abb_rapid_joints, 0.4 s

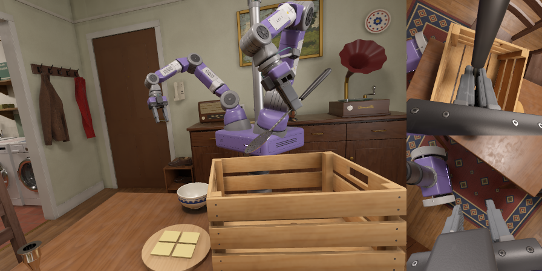R joints 36 21 31 98 -10 64 -92, 440 -234 333, 0 37 -93, 100 0 0, 40. L joints 33 1 15 113 -45 79 -29, 273 422 376, -31 35 -88, 53 84 14, 8. Torso joints 263. Camera 826 801 418, -51 -84 -17, -84 53 -9
T_ROB_R: MoveAbsJ [35.6,21.1,30.6,98.4,-9.8,63.7,-92.1], vmax, fine, tool0;
T_ROB_R: g_MoveTo 40.3;
T_ROB_L: MoveAbsJ [32.6,1.4,15.3,113.4,-45.4,78.9,-29.4], vmax, fine, tool0;
T_ROB_L: g_MoveTo 8.2;
Set_torso [263.3];

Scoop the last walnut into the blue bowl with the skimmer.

T_ROB_R: MoveAbsJ [35.6,21.2,30.6,98.4,-9.9,63.7,-92.1], vmax, fine, tool0;
T_ROB_L: MoveAbsJ [35.3,7.1,10.8,110.1,-56.3,81.1,-32.5], vmax, fine, tool0;
T_ROB_L: g_MoveTo 0.0;
